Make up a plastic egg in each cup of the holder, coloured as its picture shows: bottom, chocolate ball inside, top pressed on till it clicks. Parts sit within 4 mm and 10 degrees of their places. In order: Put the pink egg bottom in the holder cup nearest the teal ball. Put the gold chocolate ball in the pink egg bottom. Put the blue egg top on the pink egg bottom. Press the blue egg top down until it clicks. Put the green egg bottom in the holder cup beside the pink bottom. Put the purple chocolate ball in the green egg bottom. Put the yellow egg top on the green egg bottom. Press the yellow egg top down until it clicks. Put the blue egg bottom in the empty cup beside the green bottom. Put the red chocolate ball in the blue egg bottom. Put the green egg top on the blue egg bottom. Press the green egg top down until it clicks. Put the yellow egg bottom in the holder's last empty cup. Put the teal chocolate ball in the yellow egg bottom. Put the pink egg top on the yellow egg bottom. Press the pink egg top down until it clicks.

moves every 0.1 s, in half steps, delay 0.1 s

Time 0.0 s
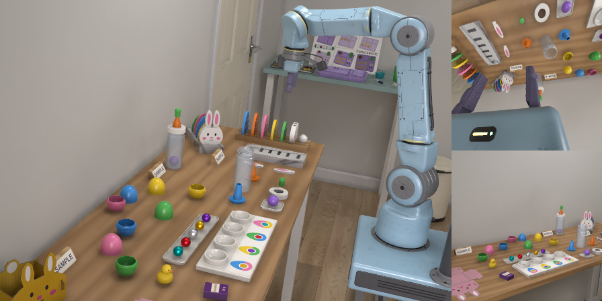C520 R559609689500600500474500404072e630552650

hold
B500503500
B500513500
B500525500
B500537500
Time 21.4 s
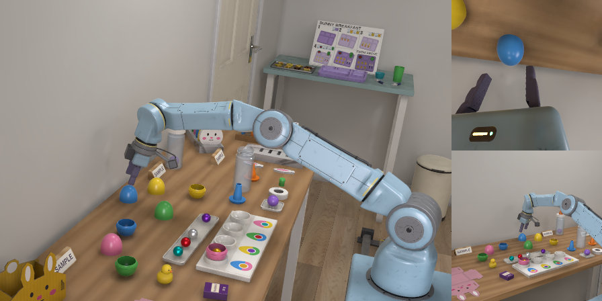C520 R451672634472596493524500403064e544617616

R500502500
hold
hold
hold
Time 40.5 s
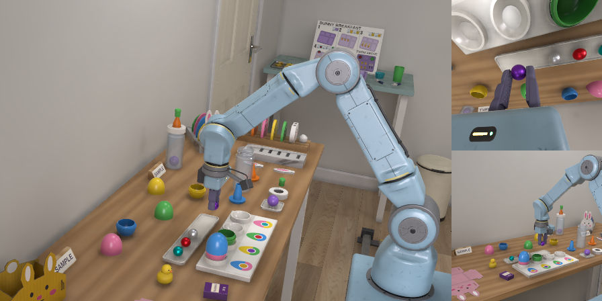C520 R510669600500600500470500405024e573570594

R537484407500498500500
R530496424
R520506447
R509512471
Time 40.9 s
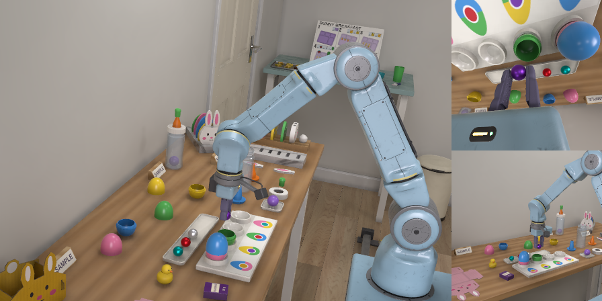C520 R517667581500600500471500404024e580564583

R504512489
R500508498
hold
hold
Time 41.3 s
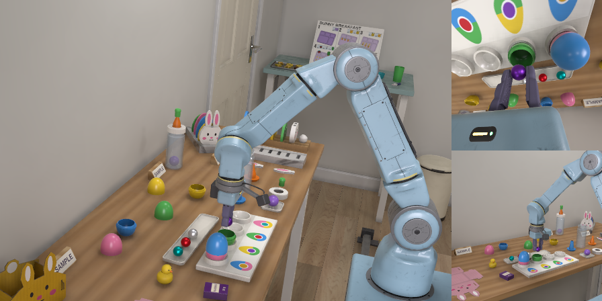C520 R517669579500600500471500404024e579564583

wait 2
R499518496
R499534492
R499530494
R500518498500500500506
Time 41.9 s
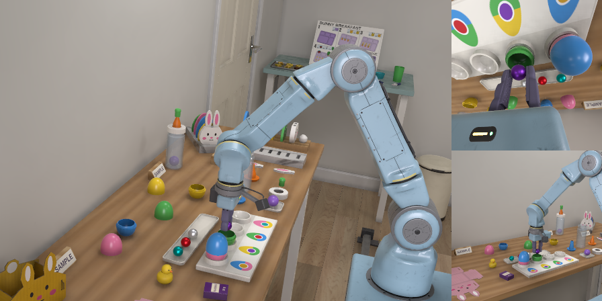C520 R517672578500600500471500404024e577565583

R500508500
R500504500
hold
hold
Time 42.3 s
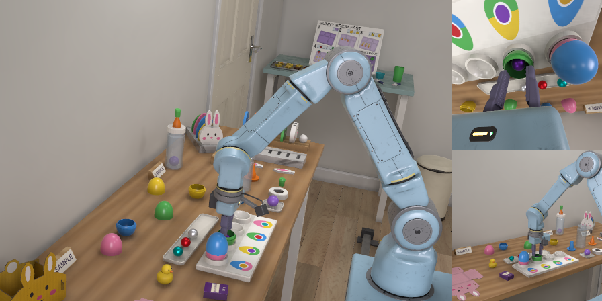C520 R517675578500600500471500404030e575566583

hold
R492490513
R481482527500500500535
R462484552502500502500
R447492572
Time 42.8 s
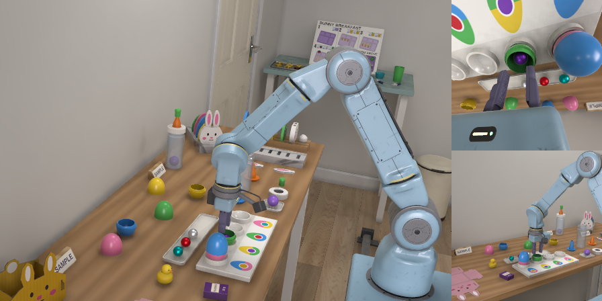C520 R515673581500600500471500404032e575567584

R440496585501500504500e471526548
R440496587
R438496586501500506500
R438498584501500506500
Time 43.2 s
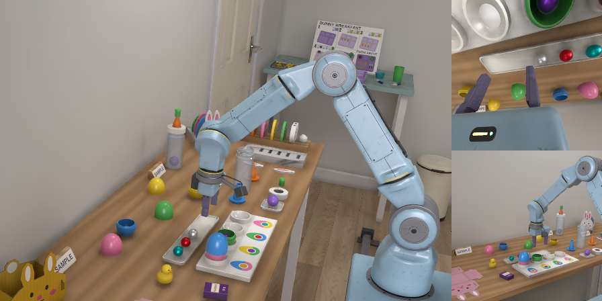C520 R503671598497600501471500404065e570572593

R440496587501500506500
R440496585503500507500
R438496584
R438496586501500504500
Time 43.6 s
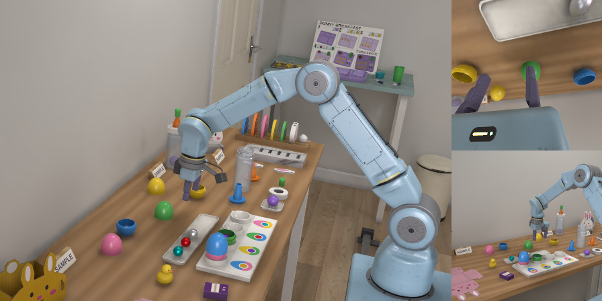C520 R488671619492600502472500404065e561583604

R438496586501500506500
R438494584503500507500
R444496577503500505500
R447498570501500504500
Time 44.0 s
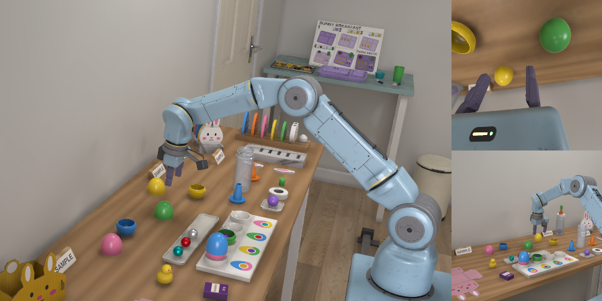C520 R476669636489599503472500404065e555593611

R455502561
R462510552501500504500
R476514534
R489514516
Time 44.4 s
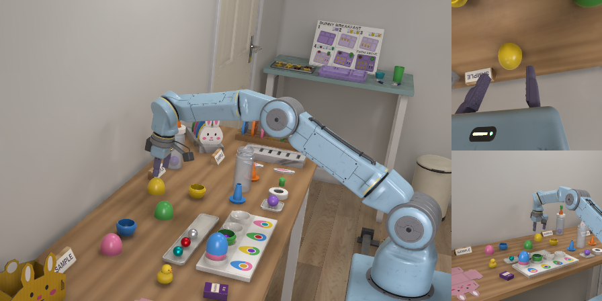C520 R466670650487599504472500404065e547610617

R495508503
hold
hold
hold
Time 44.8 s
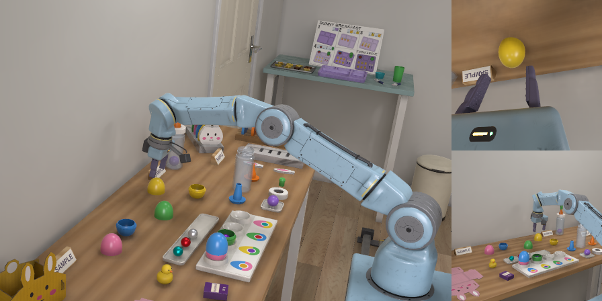C520 R464672652486599504472500404065e546614618

hold
R500522498
R500546498
R500558502
R500556502
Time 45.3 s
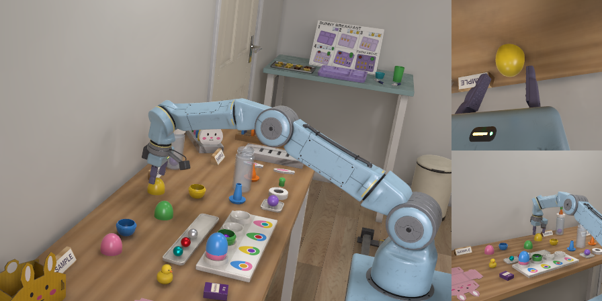C520 R464679652487599504472500404065e546615619

R501540504
R501522506
hold
hold
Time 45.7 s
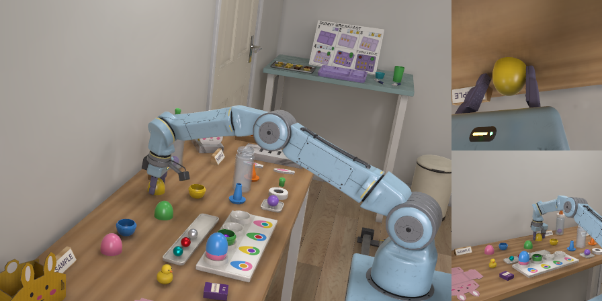C520 R465686653486599504472500404065e545618620

R500500500500500500485
hold
hold
hold
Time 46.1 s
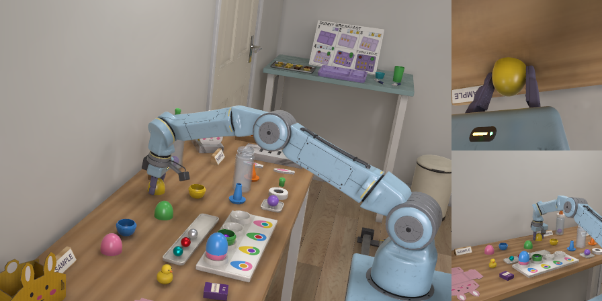C520 R464686653486599504472500404051e545618620

hold
hold
R500480500
R503458496
R516438478
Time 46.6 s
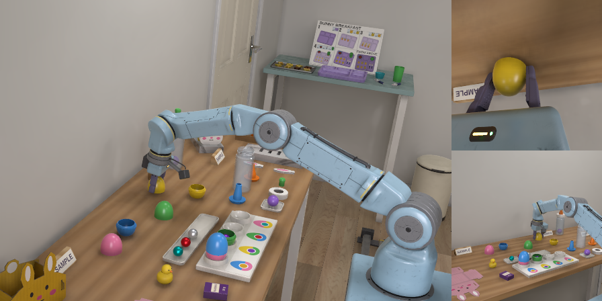C520 R465682653486599504472500404051e546616620

R530434457
R541446438
R548468427
R553484422
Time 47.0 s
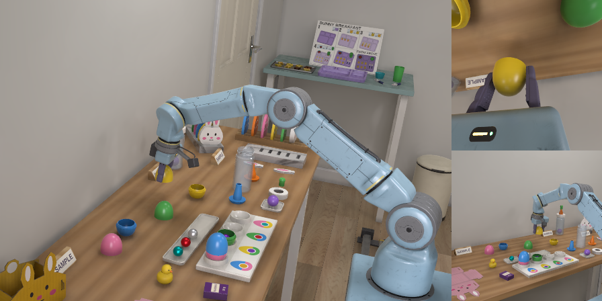C520 R472671642486599504472500404051e551601615

R556488416
R558490415
R558492415
R558492415e541448463
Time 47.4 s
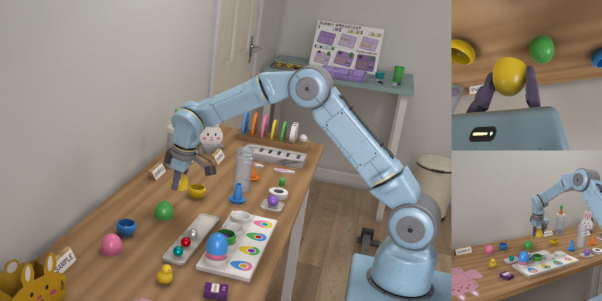C520 R485668621486599504472500404051e563580603

R558494415
R558492413
R556492413
R556492413
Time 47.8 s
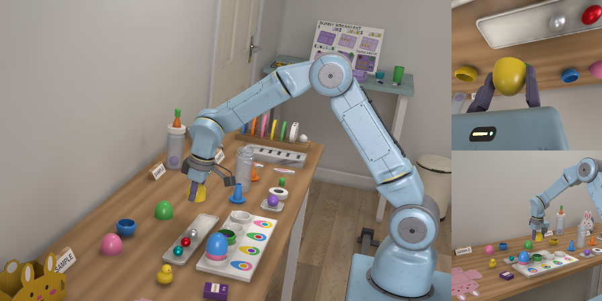C520 R498667602486599504472500404051e572570593

R558492415
R558490415
R556492416
R545500429
